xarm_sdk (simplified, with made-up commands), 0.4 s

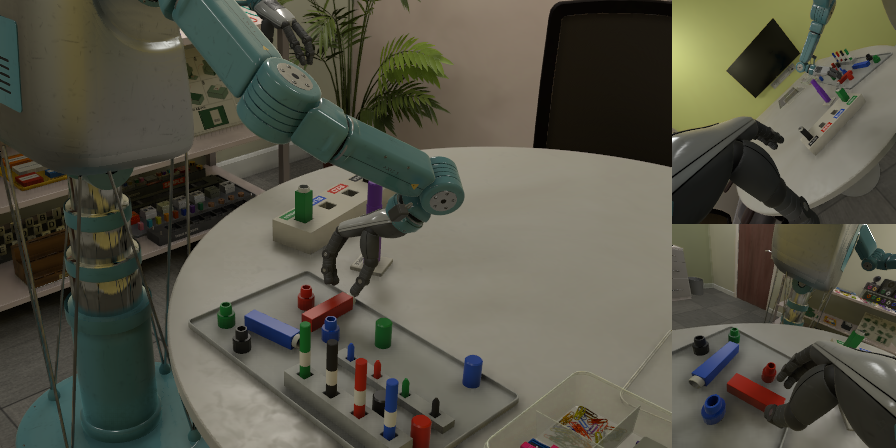R 119 -550 57, -41 -2 -91, -4 100 -1, 36, tips 15 22 124, 21 72 125, 4 72 126. L 479 -11 234, 1 -26 -97, -4 97 -26, 96, tips 15 12 123, 21 -106 124, 4 -106 125. Base. Camera -721 -1360 747, 64 63 -45, 71 -70 2
right.set_servo_cartesian([118.7, -550.4, 56.7, -179.5, -24.4, -178.0])
right.set_gripper_position(315)
right.move_thumb(14.6, 21.8, 124.2)
right.move_index(21.4, 72.3, 125.3)
right.move_middle(4.3, 72.3, 125.7)
left.set_servo_cartesian([478.8, -11.1, 234.1, -165.1, 0.2, -177.5])
left.set_gripper_position(850)
left.move_thumb(15.2, 12.0, 123.1)
left.move_index(21.2, -105.7, 124.2)
left.move_middle(4.1, -106.2, 125.3)
base.move(0.0, 0.0, 0.0)

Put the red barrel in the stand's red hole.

right.set_servo_cartesian([118.7, -549.4, 32.9, -180.0, -24.3, -177.9])
right.set_gripper_position(312)
right.move_thumb(14.7, 21.6, 124.2)
right.move_index(21.4, 72.3, 125.2)
right.move_middle(4.4, 72.4, 125.6)
base.move(-0.2, -0.1, 0.0)
